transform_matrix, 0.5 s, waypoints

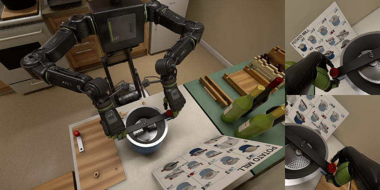R 609 -210 179, 0 0 -100, 99 11 0, 22, tips 15 21 124, 15 73 125, 7 44 74, -10 40 66, -22 39 60. L 615 32 180, 0 -1 -100, -100 -8 0, 22, tips 15 -21 124, 15 -73 125, 6 -43 74, -10 -40 66, -22 -39 60. Base. Camera 849 -214 759, -53 24 -81, 41 91 0
right matrix: -0.106 0.994 0.000 0.609 0.994 0.106 -0.002 -0.210 -0.002 0.000 -1.000 0.179; gripper: 0.022; thumb: 0.015 0.021 0.124; index: 0.015 0.073 0.125; middle: 0.007 0.044 0.074; ring: -0.010 0.040 0.066; little: -0.022 0.039 0.060
left matrix: 0.083 -0.997 -0.001 0.615 -0.997 -0.083 -0.007 0.032 0.007 0.001 -1.000 0.180; gripper: 0.022; thumb: 0.015 -0.021 0.124; index: 0.015 -0.073 0.125; middle: 0.006 -0.043 0.074; ring: -0.010 -0.040 0.066; little: -0.022 -0.039 0.060
base: 0.000 0.000 0.000

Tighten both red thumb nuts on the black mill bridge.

right matrix: -0.801 0.599 0.006 0.611 0.599 0.801 0.006 -0.209 -0.001 0.008 -1.000 0.180; gripper: 0.023; middle: 0.006 0.044 0.074; little: -0.021 0.039 0.060
left matrix: 0.792 -0.610 -0.009 0.615 -0.610 -0.792 -0.002 0.033 -0.006 0.007 -1.000 0.179; gripper: 0.023; thumb: 0.014 -0.020 0.124; index: 0.015 -0.073 0.126; little: -0.021 -0.039 0.059
